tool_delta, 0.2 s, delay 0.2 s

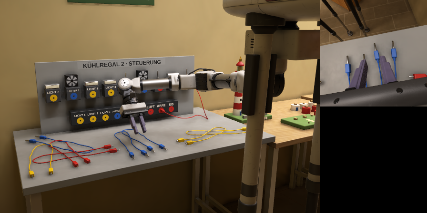R -86 415 1274, 32 75 -58, -87 0 -49, 28. Base. Camera 508, 0 24 97, 100 0 0

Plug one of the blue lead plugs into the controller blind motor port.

R498502519500499499500 B500500500
